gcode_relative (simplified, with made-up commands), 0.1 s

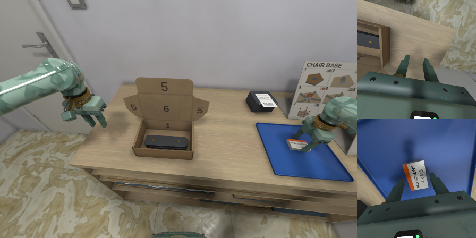R 497 -566 37, -1 0 -100, -99 16 1, 66. L 497 312 168, 1 0 -100, 7 100 0, 36. Base. Head 0 48. Camera 164 0 564, 67 0 -74, 0 -100 0

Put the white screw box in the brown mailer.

T1 G91 G1 X-0.3 Y0.2 Z-6.8
